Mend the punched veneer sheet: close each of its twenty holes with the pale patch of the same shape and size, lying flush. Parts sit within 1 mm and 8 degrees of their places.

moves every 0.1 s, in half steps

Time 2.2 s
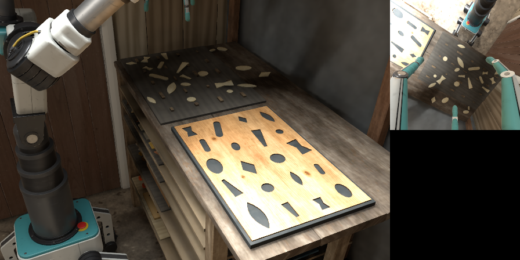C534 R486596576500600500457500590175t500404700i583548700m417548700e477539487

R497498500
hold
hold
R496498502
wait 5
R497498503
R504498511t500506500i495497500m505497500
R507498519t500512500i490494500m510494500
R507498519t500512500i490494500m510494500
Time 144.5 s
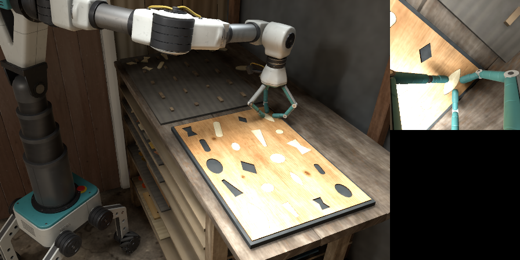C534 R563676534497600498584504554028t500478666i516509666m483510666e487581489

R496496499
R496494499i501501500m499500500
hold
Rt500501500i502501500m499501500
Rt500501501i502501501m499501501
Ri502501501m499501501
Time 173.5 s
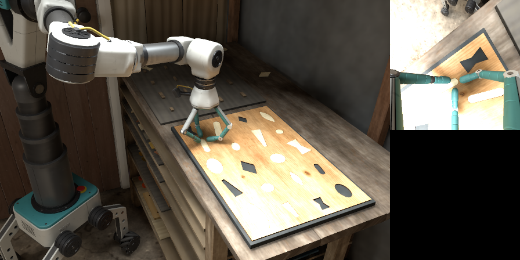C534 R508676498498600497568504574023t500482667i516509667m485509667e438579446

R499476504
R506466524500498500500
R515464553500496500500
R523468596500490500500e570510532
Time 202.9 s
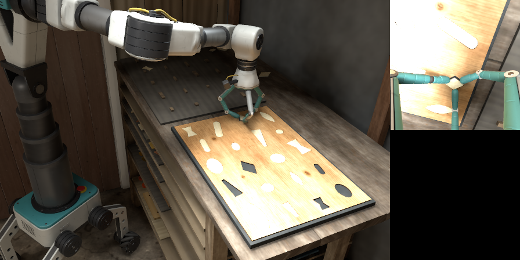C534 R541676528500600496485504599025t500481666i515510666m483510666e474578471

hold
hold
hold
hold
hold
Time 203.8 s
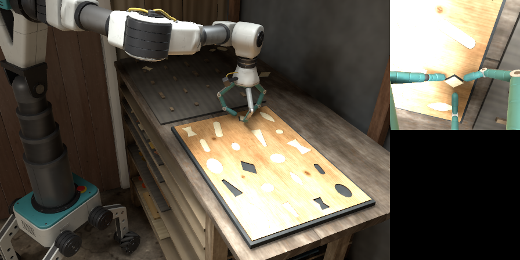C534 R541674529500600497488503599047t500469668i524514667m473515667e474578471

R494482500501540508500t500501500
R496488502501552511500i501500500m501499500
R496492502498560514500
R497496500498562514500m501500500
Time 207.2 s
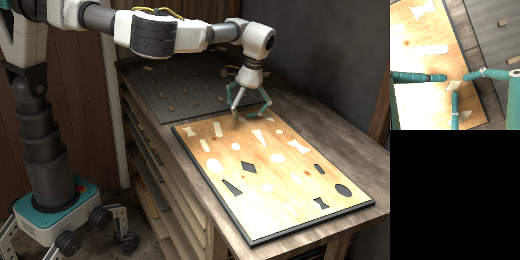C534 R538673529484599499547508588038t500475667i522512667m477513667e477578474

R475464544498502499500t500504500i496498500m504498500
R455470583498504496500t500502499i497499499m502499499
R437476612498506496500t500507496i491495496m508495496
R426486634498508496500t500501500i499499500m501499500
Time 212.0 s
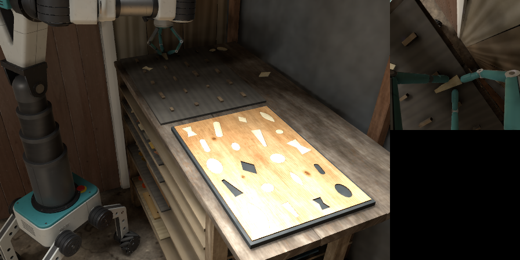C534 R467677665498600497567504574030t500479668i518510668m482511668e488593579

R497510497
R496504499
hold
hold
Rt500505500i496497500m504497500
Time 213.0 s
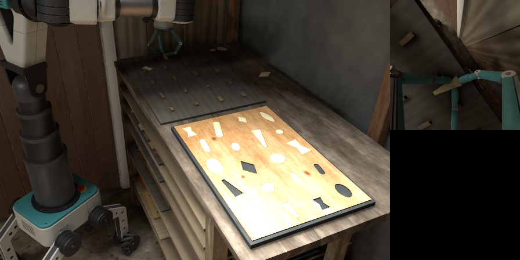C534 R467679665498600497567504574020t500485668i514508668m485508668e488594579

Rt500502498i495498497m506497497
hold
Rm505497498
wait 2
R497490500
R498480499501502498500
R505460491501504498500t500503499m505497497
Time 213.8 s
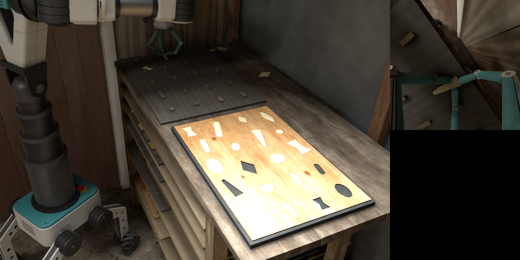C534 R467678665498600497567504574019t500484667i513507666m486509667e488594579

R517446478501510498500t500502499i498499499m503497497e518470470
R543444442500526500500m503497498e532468435
R566454406500542500500e542472399
R580470374500552500500
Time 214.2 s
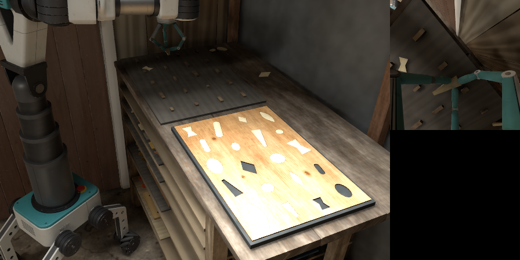C534 R473670657498600498576503564019t500484667i513507666m486508667e493589569

R584480363500556497500
R582490359500558497500
R579494360498560499500i498500500
R575496358498560499500e508488356
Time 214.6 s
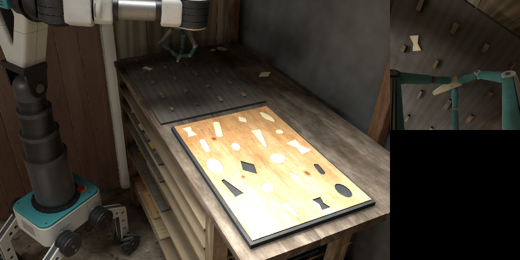C534 R488668634499600499594502535019t500484667i513507667m486508667e499587543

R573496357498560499500
R569498356498560499500
R566498353498560499500
R563498351498560499500
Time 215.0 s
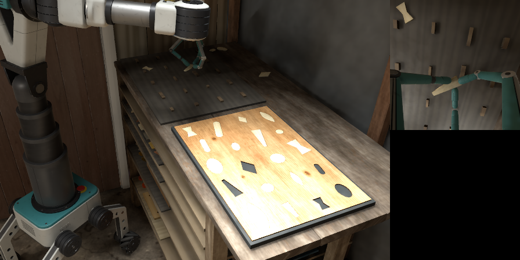C534 R500668609499600499600501500019t500484667i513508667m486508667e497585518

R560496351500560500500
R557496348501560498500i498498499
R553498347498560499500
R548498346498562499500m503496498
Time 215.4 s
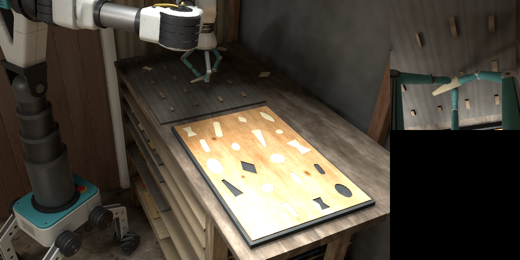C534 R511668583499600500593501464019t500484667i513508667m486508667e489582494

R544498345498562499500i499499499m502497498
R540496344500562500500e427478386
R537496341501560498500e420482394
R532496340501560498500e420486407
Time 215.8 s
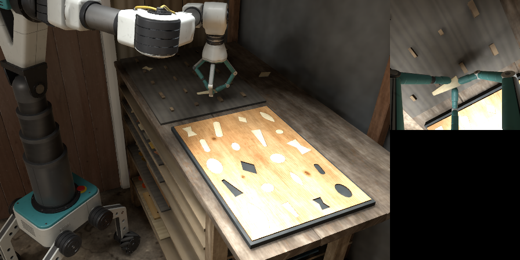C534 R519668556499600501574501433019t500484667i513507667m486508667e477578475

R530498340498560499500e417484412
R525498339500560500500
R522498340500560500500
R518496338500562500500
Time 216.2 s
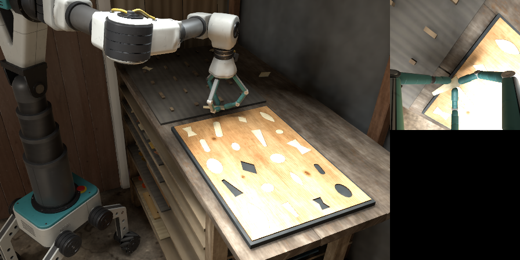C534 R524668528500600502546501411019t500484667i513507667m486508667e463575461

R515496339500560500500m503497499e424488447
R514496337500560500500e430492455
R512498339501560498500t500503499e433496461
R510498339500560500500m503497498e442494469
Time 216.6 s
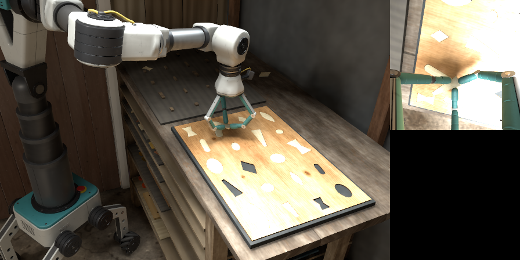C534 R527667501500600502511502401019t500484667i513507667m486508667e449573452

R505498338500560500500i498499499e448498474
R505496338500560500500e459498480
R505496338500556500500m503496498e463500484
R502498338500546500500i498498499e475506489
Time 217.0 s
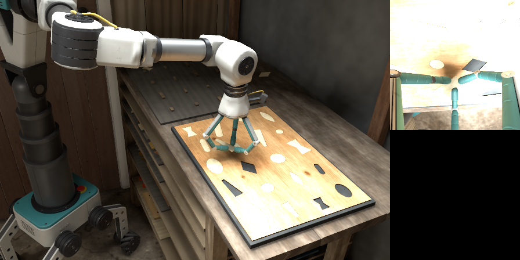C534 R528668473501600503475503403019t500484667i513507667m486508667e440572447

R503502341500532500500
R501504358500522500500t500504498
R500506381498514499500
R498514419498508499500
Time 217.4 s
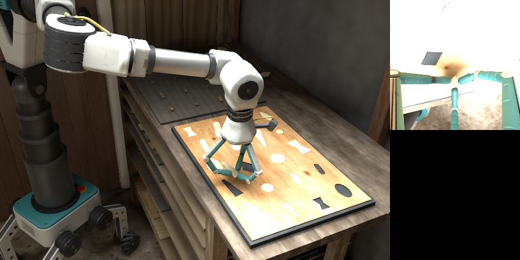C534 R529669447501600504460504409019t500484667i513507667m486508667e437573446

R499520452498504499500t500503499i500499500m502497499
R500520479
R500516494
R499508502t500503498m503497498
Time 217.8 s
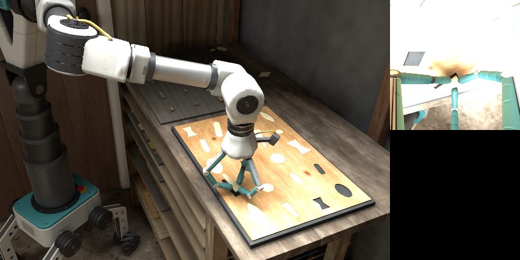C534 R529672440501600504458504409019t500484667i513507667m485508667e438574446

hold
hold
hold
Ri499500499
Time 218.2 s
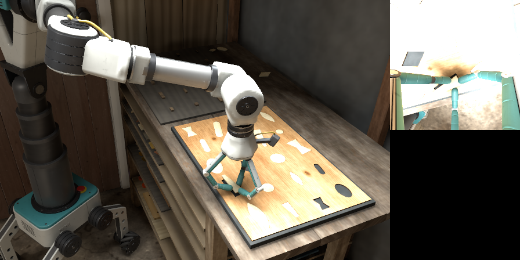C534 R529673440502600503458504409019t500484667i513507667m486508667e438575446

hold
R498498506
Rm503496498
hold
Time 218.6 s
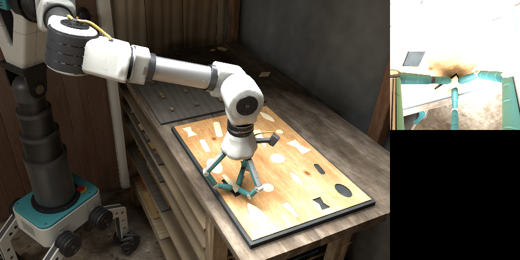C534 R529673441502600503458504409019t500484667i513507667m486508667e438575446

hold
R500496503t500504498
hold
Ri498499499m504496497
hold
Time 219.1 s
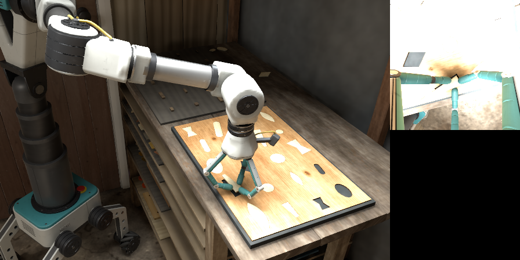C534 R529673441502600503458504409019t500484667i513507667m486508667e438575446

hold
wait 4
R496504502500502500500
R496512499
R496516499
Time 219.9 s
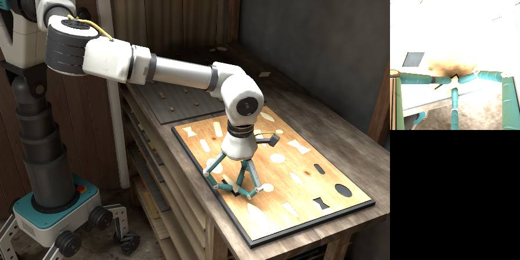C534 R529674441502600503458504410019t500484667i513507667m486508667e438575446

R497514500
R499508502
R499504502
R499502502
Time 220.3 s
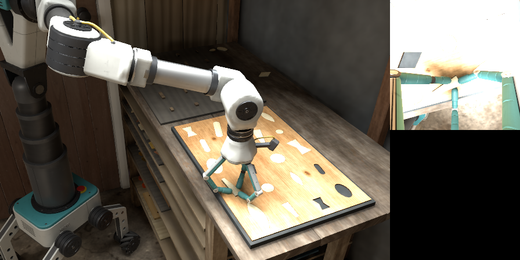C534 R529676441502600503457504410019t500484667i513507667m486508667e439575447

hold
hold
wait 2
Rt500502499i499500500m502498499
Rt500500501i499500500m501500500
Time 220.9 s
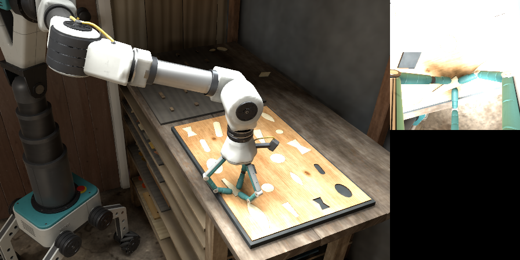C534 R529676441502600503457504410019t500484667i513507667m486508667e439575447

R497498503t500499500i501500500m499500500
Rt500498500i502501500m498501500
Rt500497500
Rt500498500
R499496502m499501500
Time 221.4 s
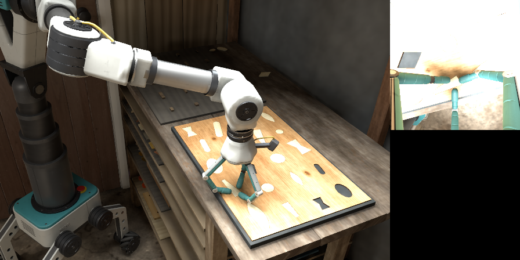C534 R529676441502600503457504410023t500481667i515508667m484509667e439575447

hold
R499494502
Ri502501500
Rt500500501m500500501
Rt500499501i501501501
hold
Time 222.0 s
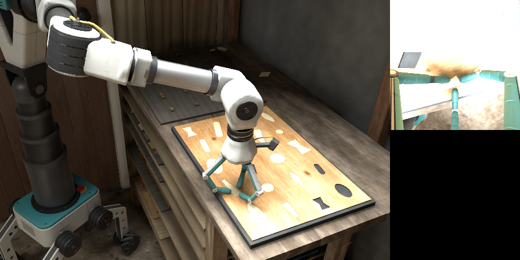C534 R529676441502600503457504410026t500481667i517509668m483510668e439575447

hold
R497488503
R499476504e509508502
R505460512500494500500
R515450529500486500500
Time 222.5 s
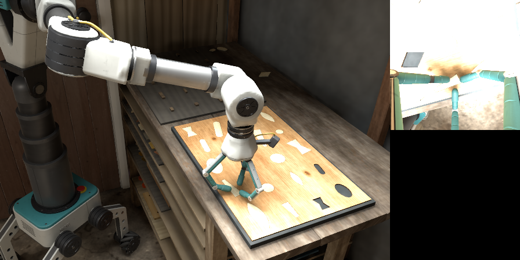C534 R529673441502600503458504409026t500481668i517509668m483510668e438575446

R537452561500470500500
R556460594499454502500
R572472618499442502500
R577482625499438502500e596512551
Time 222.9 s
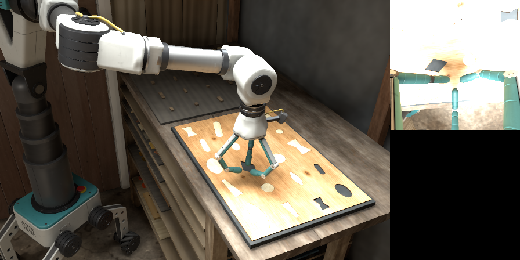C534 R538666454500600503480503402026t500481668i517509668m483510668e446574450

R576488626500438500500e595518556
R577492628500438500500e598522564
R576494626500438500500
R577494628500438500500
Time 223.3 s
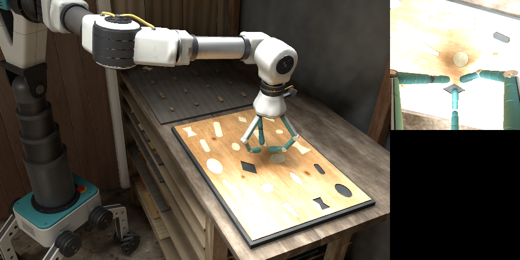C534 R551665476499600503517503402026t500481668i517509668m483510668e461576459

R576496626501438498500
R576496624501440498500
R566498610501448498500
R555498595501460498500
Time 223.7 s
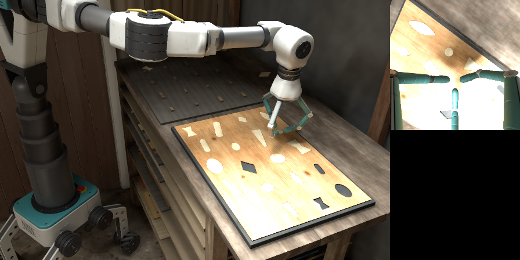C534 R565665496498600503551504414026t500481668i517509668m483510668e476578473

R539498571500476500500
R528498550500486500500
R516498530
R508498518
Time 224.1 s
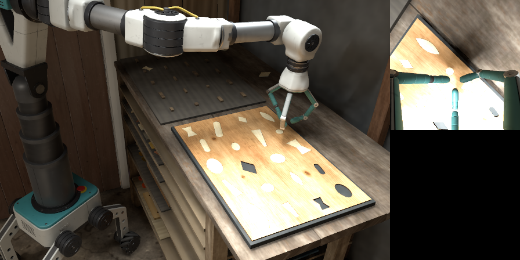C534 R571665507497600503560504420026t500481668i517509668m483510668e483580483

R501498508
R499496504500500497500
hold
hold
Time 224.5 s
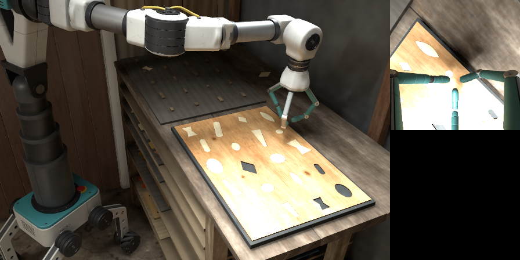C534 R572665508498600503561503420026t500481668i517509668m483510668e483580483

hold
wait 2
R493496499
hold
R494496498
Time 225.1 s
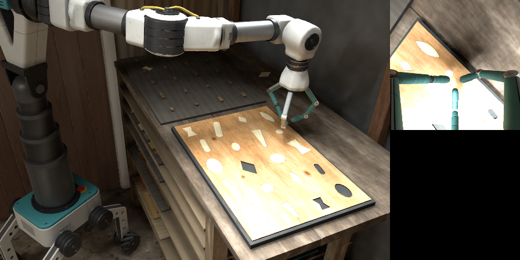C534 R572665508498600503561503421026t500481668i517509668m483510668e483580483

hold
hold
hold
hold
B500500503
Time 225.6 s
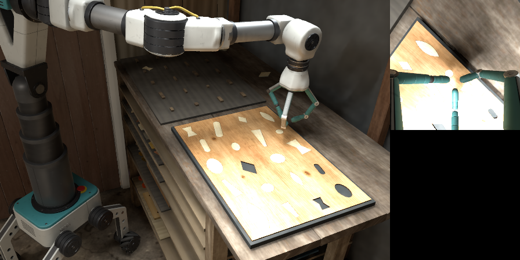C534 R572665508498600503561503420026t500481668i516509668m483510668e483580483

B500499513
B501498528
R496498502 B501497542
B501496555
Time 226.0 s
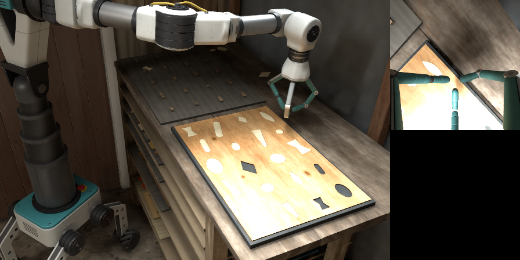C534 R577665527498600503567503426026t500481668i516509668m483510668e489580492

B501495565
B502495572
B502495576
B502495577
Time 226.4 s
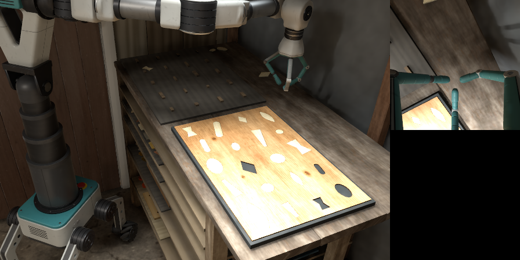C534 R580665573497600502581504442026t500481668i516509668m483510668e502580519

B502495575
B502495569
B501495560
B501496549
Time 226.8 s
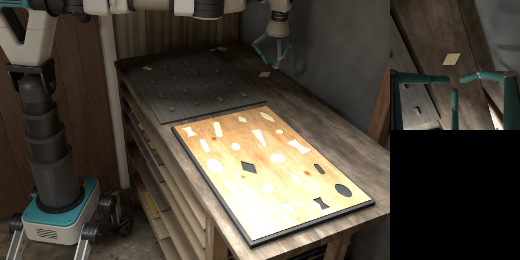C534 R576665614497600501591503458026t500481668i516509668m483510668e509580548

B501498536
B501499521
hold
hold
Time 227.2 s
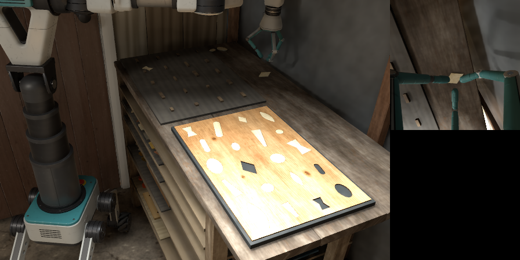C534 R573665625497600501593503463026t500481668i516509668m483510668e510580558

hold
hold
hold
R497486497t500501500
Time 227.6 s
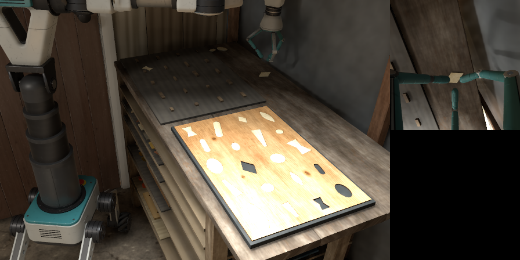C534 R573665625497600501593503463026t500481668i516509668m483510668e510580558

R496476499500498500500
R485476511499488502500
R468484528499474504500
R446492551498456506500
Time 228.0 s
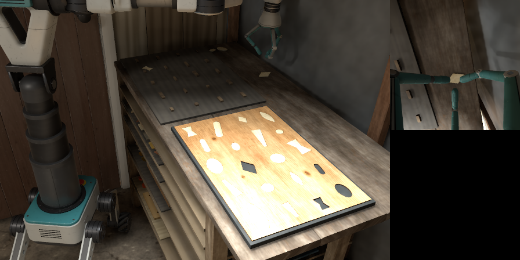C534 R570662628495600500596504471025t500482667i516509668m483510668e510580559

R430496569498442509500
R419496578498432511500
R417496581500428513500
R417498581501428514500
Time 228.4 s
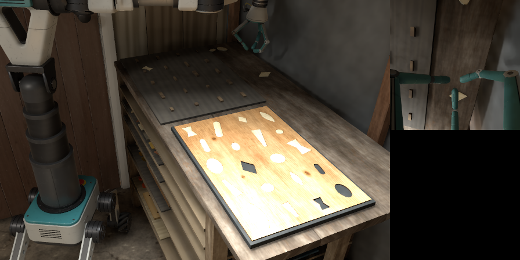C534 R557662641490599496599510511025t500482667i516509668m483510668e510581567

R417502581501430514500
R421520579503432515500
R423536576504434514500
R423534576505434515500
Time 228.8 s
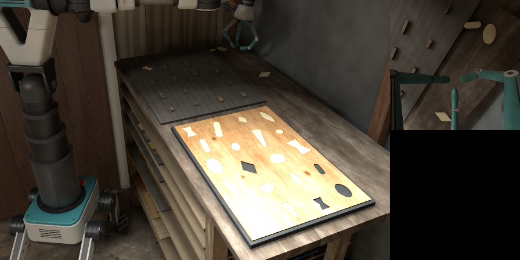C534 R544666655484598492585518549025t500482667i516509668m483510668e508583579

R419520578507432517500e480512591
R418506580507432517500
R418504580508434518500
R423508574508444515500
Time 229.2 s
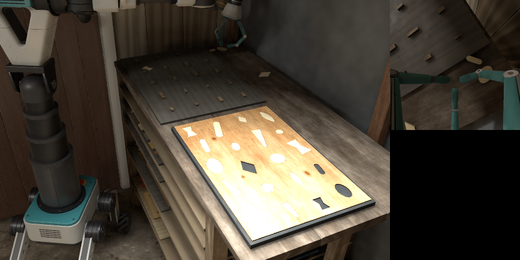C534 R530668669477597488557523579025t500482667i516509668m483510668e505584593

R431514565506460511500
R447520546503476505500
R464524530503488503500
R480522511
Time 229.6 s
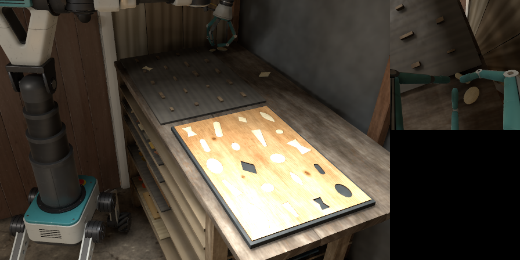C534 R521672677475596487543523587025t500482667i516509668m483510668e501587602

R489516501
R494506498500500500500
hold
R497498497
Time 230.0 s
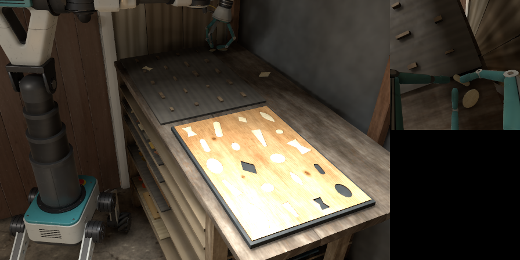C534 R521674677475596487543523587025t500482667i516509668m483510668e501588603

hold
hold
R497496497
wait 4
R496496499
hold
